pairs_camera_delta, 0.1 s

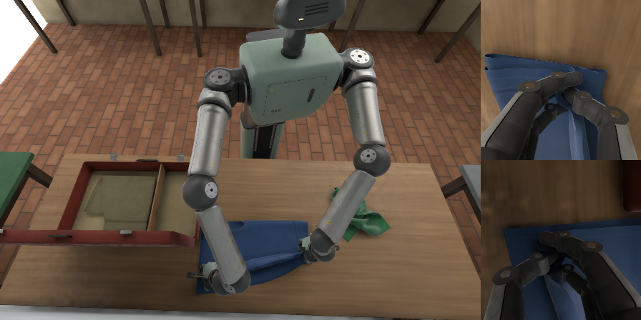R -137 449 961, -37 29 88, 3 -95 32, 0, tips 0 -12 141, 23 -15 138, 0 4 148, -23 -11 141. L 274 374 1015, 0 34 94, -3 94 -34, 1, tips 0 12 142, 23 15 138, 0 -6 149, -23 7 143. Base. Camera 1100, 1 -51 -86

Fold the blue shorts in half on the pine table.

R: position x=-2 y=+14 z=+5 rotation rx=-0.1 ry=+0.9 rz=-0.3 thumb thumb_x=+0 thumb_y=+20 thumb_z=-11 index index_x=+0 index_y=-1 index_z=-1 middle middle_x=+0 middle_y=-22 middle_z=-11 ring ring_x=+0 ring_y=-5 ring_z=-3 | L: position x=+0 y=+6 z=+4 rotation rx=+0.6 ry=+0.0 rz=-0.2 grip=-1 thumb thumb_x=+0 thumb_y=-22 thumb_z=-13 index index_x=+0 index_y=+1 index_z=+0 middle middle_x=+0 middle_y=+24 middle_z=-12 ring ring_x=+0 ring_y=+9 ring_z=-6 | base forward=+0 left=+0 turn_left=+0.0
